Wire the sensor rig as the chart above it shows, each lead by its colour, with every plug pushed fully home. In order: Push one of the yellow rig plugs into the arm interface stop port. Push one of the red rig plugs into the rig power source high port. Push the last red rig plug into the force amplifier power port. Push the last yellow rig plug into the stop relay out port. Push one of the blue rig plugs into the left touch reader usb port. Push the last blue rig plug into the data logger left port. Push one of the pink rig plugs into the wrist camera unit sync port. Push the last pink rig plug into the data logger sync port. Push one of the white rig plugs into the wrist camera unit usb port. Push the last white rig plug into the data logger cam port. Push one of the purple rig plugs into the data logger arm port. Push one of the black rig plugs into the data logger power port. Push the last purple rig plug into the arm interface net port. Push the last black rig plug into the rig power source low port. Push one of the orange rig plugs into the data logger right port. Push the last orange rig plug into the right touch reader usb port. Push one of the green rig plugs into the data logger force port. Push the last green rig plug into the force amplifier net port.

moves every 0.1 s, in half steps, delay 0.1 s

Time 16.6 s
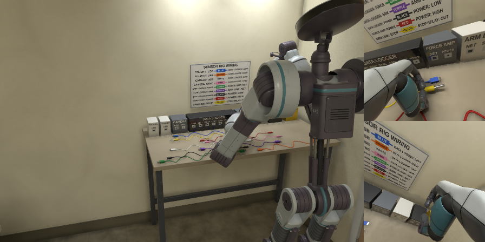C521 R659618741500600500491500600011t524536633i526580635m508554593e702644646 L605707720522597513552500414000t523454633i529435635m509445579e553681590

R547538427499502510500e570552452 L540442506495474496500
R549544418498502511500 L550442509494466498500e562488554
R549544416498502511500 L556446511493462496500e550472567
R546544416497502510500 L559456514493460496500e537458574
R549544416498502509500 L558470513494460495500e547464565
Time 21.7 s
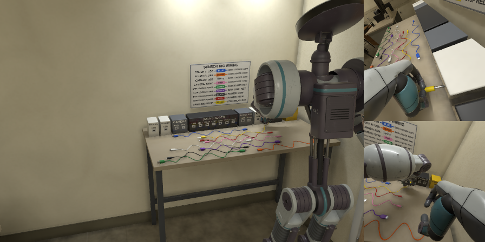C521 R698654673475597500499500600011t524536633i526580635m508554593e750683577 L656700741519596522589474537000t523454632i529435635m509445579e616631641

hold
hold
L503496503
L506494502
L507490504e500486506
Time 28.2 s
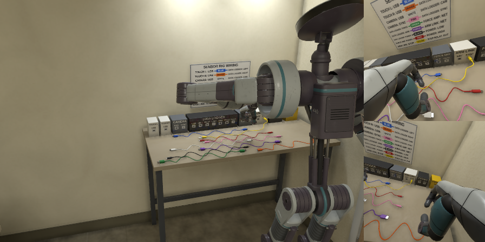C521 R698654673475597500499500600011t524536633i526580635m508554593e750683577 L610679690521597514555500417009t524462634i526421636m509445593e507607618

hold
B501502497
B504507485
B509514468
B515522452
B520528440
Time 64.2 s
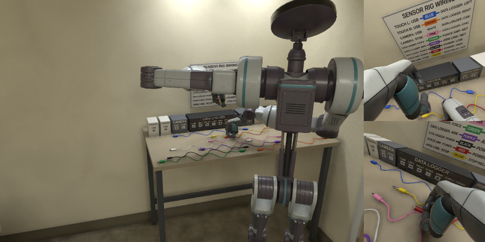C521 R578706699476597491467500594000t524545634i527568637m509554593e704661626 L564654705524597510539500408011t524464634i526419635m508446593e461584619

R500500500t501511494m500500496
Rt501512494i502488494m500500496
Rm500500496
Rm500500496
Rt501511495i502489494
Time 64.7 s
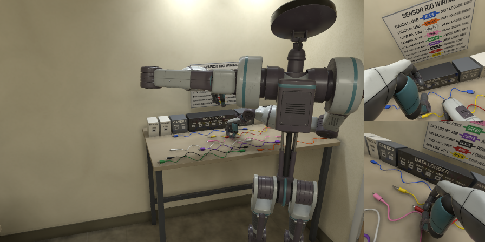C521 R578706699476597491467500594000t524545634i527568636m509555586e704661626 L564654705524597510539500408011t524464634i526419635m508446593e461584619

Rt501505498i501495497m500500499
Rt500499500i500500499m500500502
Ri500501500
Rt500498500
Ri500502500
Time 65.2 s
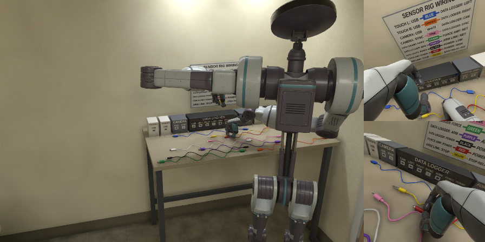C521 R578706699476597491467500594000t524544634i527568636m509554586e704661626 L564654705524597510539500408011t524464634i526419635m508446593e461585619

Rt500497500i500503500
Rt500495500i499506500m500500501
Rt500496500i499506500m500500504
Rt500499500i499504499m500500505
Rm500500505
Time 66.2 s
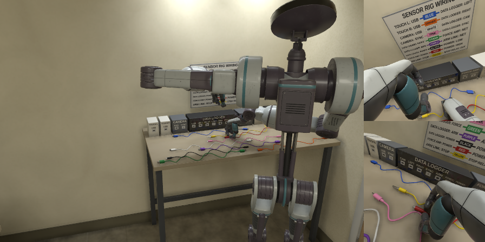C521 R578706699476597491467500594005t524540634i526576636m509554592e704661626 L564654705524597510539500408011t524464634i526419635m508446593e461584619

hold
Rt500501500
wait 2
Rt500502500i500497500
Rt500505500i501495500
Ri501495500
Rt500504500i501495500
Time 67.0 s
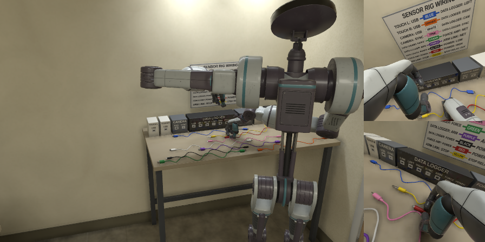C521 R579707699476597491467500594001t524543634i527574636m509554593e704661626 L564654705524597510539500408011t524464634i526419635m508446593e461585619

Rt500503500i500495500
Rt500504500i500495500
Rt500499499i500499499
Rt501503497i501496497m500500498
Rt501506495i501493495m500499496
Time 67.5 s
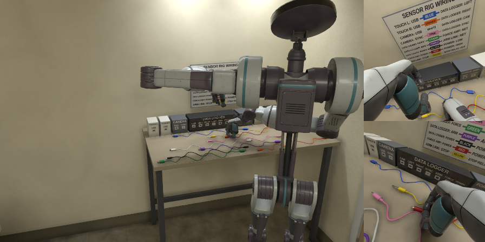C521 R579707699476597491467500594000t524547634i527568636m509554593e704661626 L564654705524597510539500408011t524464634i526419635m508446593e461584619

Rt501505498i501495498
Rm500500496
Rm500500496
Rm500500496
Rm500500496
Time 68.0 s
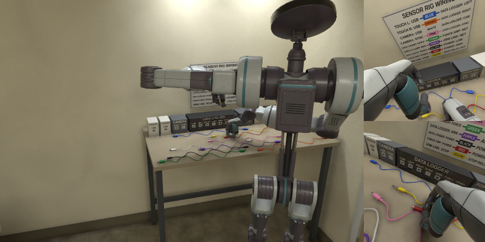C521 R579707699476597491467500594000t524547633i528567635m509554587e704661626 L564654705524597510539500408011t524464634i526419635m508446593e461584619

hold
R502496501m500500496
R503480503499502502500
R509464505499506502500m500500497
R518454510500516500500m500501498
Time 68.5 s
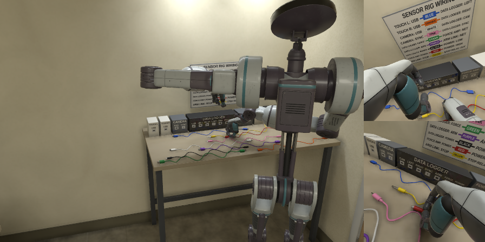C521 R579705699476597491467501594000t524547633i528567635m509554581e705661626 L564654705524597510539500408011t524464634i526419635m508446593e461585619

R527452515500526500500e506496502
R534452519500534500500i501495497m500502498e504498501
R539454523501538498500t500506497i501494497m500501499e500498500
R540462521500540497500t501508496i502493496e496502499
R540470521500540497500t501509496i502492495e493504499
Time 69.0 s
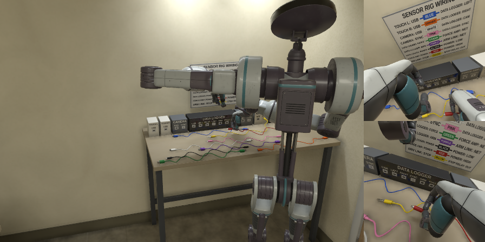C521 R586693703474596497490500600000t524547633i528567635m509556579e706660626 L564654705524597510539500408011t524464634i526419635m508446593e461584619

R538482520498538499500t501510495i501491494
R539488523501538498500i501490494
R540492524501540498500
R539494523500540497500t502510495
R539494523500540497500e483502504
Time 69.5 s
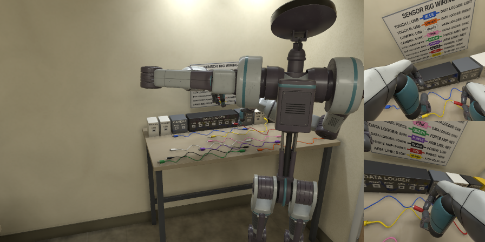C521 R597688709474596506525500597000t524547633i528567635m509556579e704662625 L564654705524597510539500408011t524464634i526419635m508446593e461585619

R539498523500538497500
R540500524500540497500
R540504521500540497500
R540506521501540498500
R539508523501538498500
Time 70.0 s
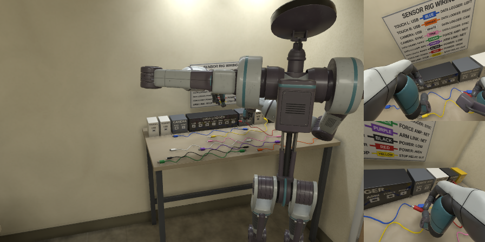C521 R608687716478596514557501582000t524547633i528567635m509556579e699664625 L564654705524597510539500408011t524464634i526419635m508446593e461584619

R540510524500540497500e475500508
R539510523500540497500e474498509
R540510524500540497500e472500508
R539510523498538499500e471500506
R539510523498538499500e472498508
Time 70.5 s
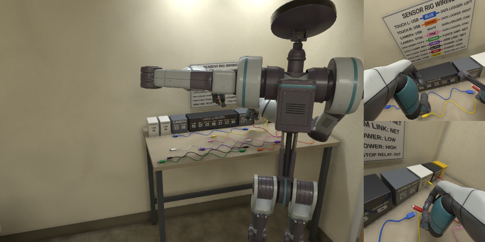C521 R618689722484596521582501558000t524547633i528567635m509556579e693665626 L564654705524597510539500408011t524464634i526419635m508446593e461585619

R537508521501538498500
R531508519501534498500
R527508515500528497500
R521504513500522497500
R516504509501516498500
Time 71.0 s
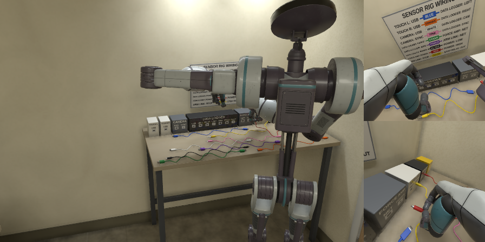C521 R627691727491597525595501530000t524547633i528567635m509556579e686664627 L564654705524597510539500408011t524464634i526419635m508446593e461585619

R509502505500508500500t501506497i501493496
Rt501504498i501495497
hold
R500500500501500498500
hold
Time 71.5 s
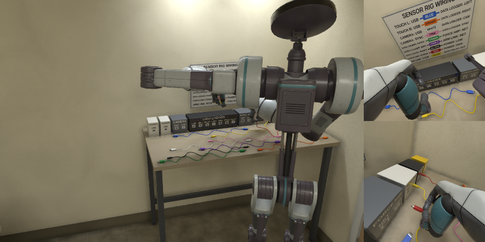C521 R630692728493597525597501523000t524547633i528567635m509556579e685664628 L564654705524597510539500408011t524464634i526419635m508446593e461584619

hold
hold
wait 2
R492510512e503484515
R486520525e501470527
R484524534t501505498e497462534
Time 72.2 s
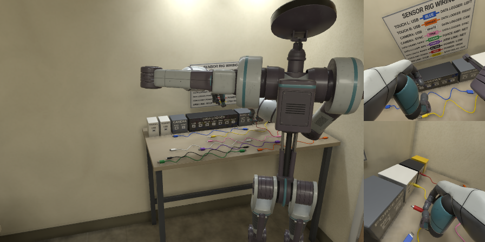C521 R629693730494596526597500523000t524547633i528567635m509556579e685663629 L564654705524597510539500408011t524464634i526419635m508446593e461585619

R484520534t501506497i501494496e494464532
R486514528t501507497i501493496e495470527
R493506520t502508496i502492495e497476519
Rt502509496i502491495e501486508
R500498503t502508496i502492495
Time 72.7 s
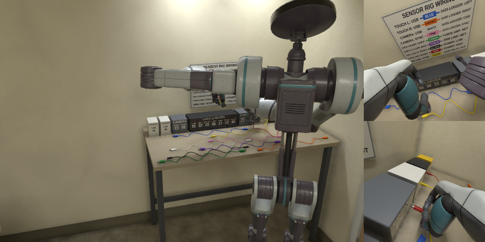C521 R625697737494597525597499523000t524547633i528567635m509556579e683655636 L564654705524597510539500408011t524464634i526419635m508446593e461585619

Rt501505498i500495497
Rt501504498
hold
hold
hold
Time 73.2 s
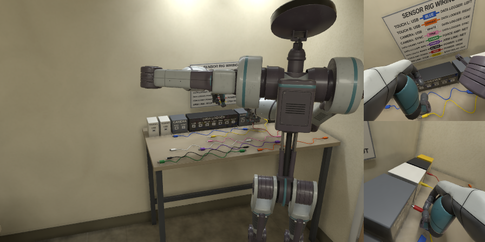C521 R625697737494597525597500524000t524547633i528567635m509556579e683654636 L564654705524597510539500408011t524464634i526419635m508446593e461584619

hold
R502500501e506494505
R502502504e508488509
R502500507e508484512
R500500506499500502500e506484511
R500500506e505482512
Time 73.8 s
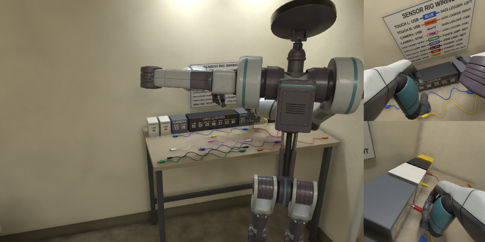C521 R625697738494596526597500524000t524547633i528567635m509556579e685652638 L564654705524597510539500408011t524464634i526419635m508446593e461584619

R499500507e505482512
Rt501505498
Rt501506497i501494496
Rt501507497i501493496
Rt502508496i502492495
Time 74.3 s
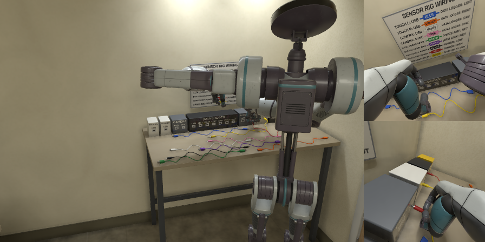C521 R625697739494597525597500524000t524547633i528567635m509556579e686649640 L564654705524597510539500408011t524464634i526419635m508446593e461585619

Rt502510495i502490494
hold
Rt502511495i502489494
hold
hold
R500500500e505494504
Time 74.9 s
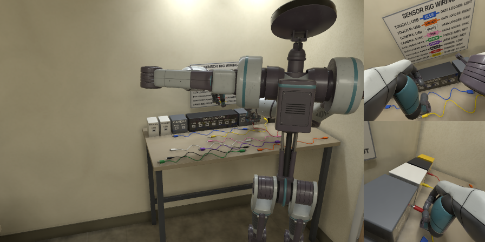C521 R625697739493597525597500524000t524547633i528567636m509556579e686649640 L564654705524597510539500408011t524464634i526419635m508446593e461585619

R501500496e510490506
R502500494e512488508
R501498493t502509495i502491494e510488506
Rt501506497i501494496e506492505
Rt501505498i501495497
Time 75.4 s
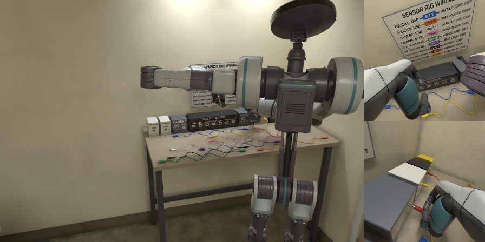C521 R626697738494597525597500524000t524547634i528567636m509556579e688647641 L564654705524597510539500408011t524464634i526419635m508446593e461585619

hold
hold
hold
hold
hold
R500500500
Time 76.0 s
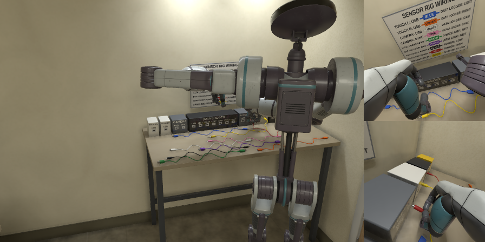C521 R626697737494597525597500524000t524547634i528567636m509556579e689647641 L564654705524597510539500408011t524464634i526419635m508446593e461585619

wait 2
R496498499497500500500e496490507
R493496499493500499500e494480513
Rt501505497e495476515
R497500503e498480511
R498500506e501482511
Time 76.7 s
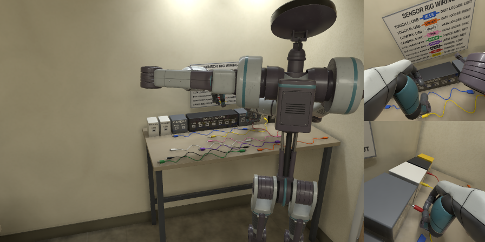C521 R625697737494597522597501524000t524547634i528567636m509556579e688644643 L564654705524597510539500408011t524464634i526419635m508446593e461584619

R499498507e501480511
R500500506e501482511
R499498507e501482511
Re499488507
Rt501507497i501493496
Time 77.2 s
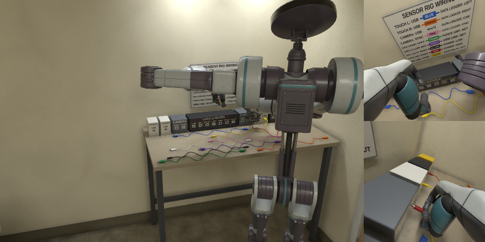C521 R624697738494597522597500524000t524547633i528567636m509556579e688639646 L564654705524597510539500408011t524464634i526419635m508446593e461584619

Rt502508496i502492495
Rt502509496i502491495
Rt502510495i502490494
Rt502511494i502489493
hold
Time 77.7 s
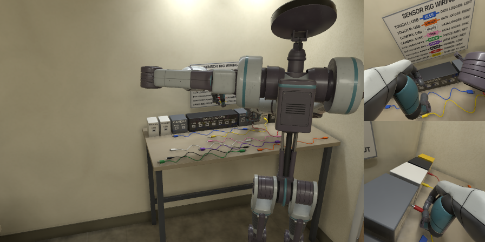C521 R625697738494597522597501524000t524547634i527567636m509556579e688638646 L564654705524597510539500408011t524464634i526419635m508446593e461584619

hold
R500500500
R501500496
R501502493
R501502493t502510495i502490494
Rt501506497i501493496
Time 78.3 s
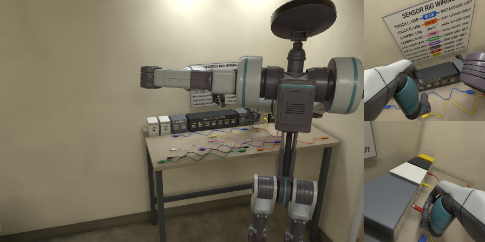C521 R625697738494597522597501524000t524547634i528567636m509556579e689639646 L564654705524597510539500408011t524464634i526419635m508446593e461584619

Rt501505498i501494497
hold
hold
hold
hold
hold
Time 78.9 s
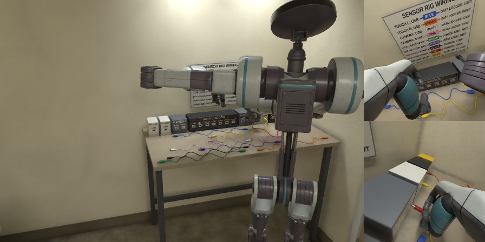C521 R625697737494597522597501524000t524547634i528566636m509556579e689639645 L564654705524597510539500408011t524464634i526419635m508446593e461584619

R503502500
R504504501
R503504503
R502502504
R500500506
R498500506
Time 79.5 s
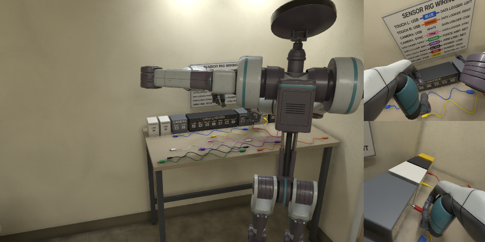C521 R625697738494597522597501524000t524547634i528566636m509556579e690639645 L564654705524597510539500408011t524464634i526419635m508446593e461584619

R498500506e496490507
R499500507e499484510
Re501488508
Rt501506497i501494496
Rt502508496i502493495
